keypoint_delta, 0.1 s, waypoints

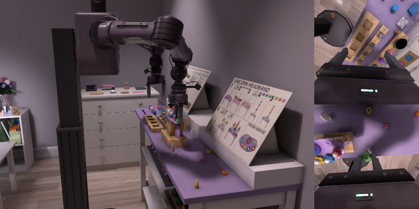R 96 343 1175, 0 100 0, 23 0 -97, 29. L -7 331 1674, 0 100 0, 75 0 66, 110. Base. Camera 514, 0 23 97, 100 1 0

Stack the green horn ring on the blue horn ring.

R498483522507500474495500530 L501500499497500502499499501 B500500500
